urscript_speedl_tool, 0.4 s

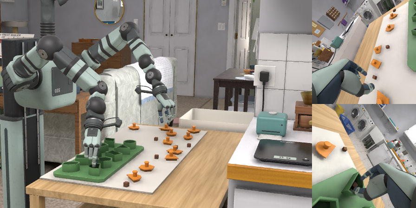R -197 487 1515, -3 100 -5, 0 -5 -100, 14, tips 13 20 104, 13 56 105, 5 37 54, -8 35 49. L 46 427 1910, 0 100 0, -64 0 77, 16, tips 12 -20 104, 12 -59 105, 5 -37 62, -9 -34 55. Base. Camera 1305, 0 18 98, 100 -2 0

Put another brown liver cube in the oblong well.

speedl(in_tool([0.092, -0.099, -0.101, -0.01, 0.02, -0.28]), a=5) # right
rq_move(206) # right
set_thumb([-0.001, 0.007, 0.000]) # right
set_index([0.000, 0.000, 0.000]) # right
set_middle([0.000, 0.005, 0.013]) # right
set_ring([0.000, -0.002, 0.009]) # right
speedl(in_tool([0.000, 0.000, 0.000, 0.00, 0.00, 0.00]), a=5) # left
rq_move(204) # left
set_thumb([0.000, 0.000, 0.000]) # left
set_index([0.000, 0.000, 0.000]) # left
set_middle([0.000, 0.000, 0.000]) # left
set_ring([0.000, 0.000, 0.000]) # left
set_base([0.000, 0.000, 0.000])
